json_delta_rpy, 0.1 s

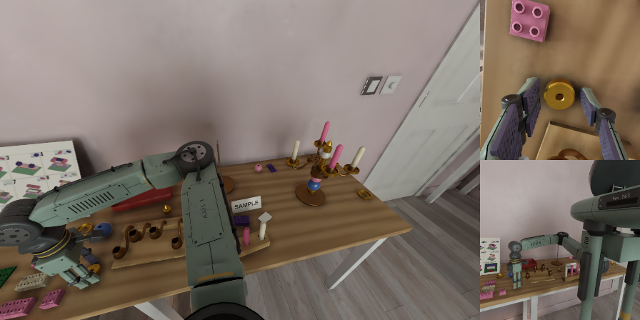R 522 370 24, 0 0 -100, 97 26 0, 50. Base. Camera 241 -19 563, 78 -18 -59, -22 -98 0

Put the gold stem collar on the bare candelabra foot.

{"arm": {"position": {"x": 0.2, "y": 0.3, "z": -0.5}, "grip": 0.41}}
